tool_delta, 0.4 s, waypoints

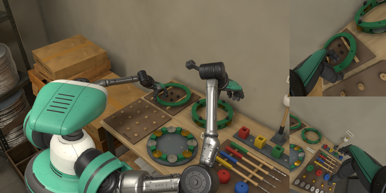R 240 690 856, 0 100 0, 73 0 68, 96, tips 15 -12 123, 21 106 124, 4 106 125, -13 107 122, -28 104 102. L 22 1062 1384, -1 100 1, -74 0 -68, 44, tips 15 -17 124, 24 -76 125, 6 -76 125, -10 -40 66, -21 -39 59. Base. Camera 1107, -4 60 80, 100 6 0

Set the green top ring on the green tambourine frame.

R500500500 L500500510500500500499t500500500i500501500m500500500r500500500l500500499
